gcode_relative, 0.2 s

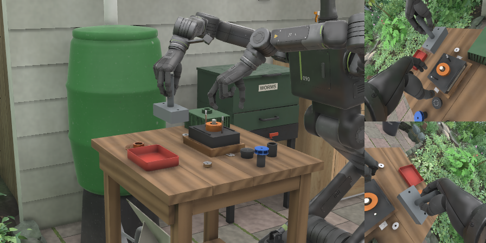R 639 -100 177, -1 0 -100, 91 42 -1, 14, tips 15 33 124, 24 62 125, 6 61 125, -10 42 56, -22 41 51. L 520 56 154, 0 0 -100, -91 42 0, 66, tips 15 -6 125, 24 -87 126, 7 -87 125, -10 -41 66, -21 -39 60. Base. Camera 1424 1340 519, -48 -84 -26, -87 50 1

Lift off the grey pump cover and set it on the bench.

T1 G91 G1 X7.5 Y-7.3 Z-39.2 A0.0 B0.0 C0.0 S0.0
T2 G91 G1 X6.1 Y-31.4 Z-12.9 A0.0 B0.0 C0.0 S66.2
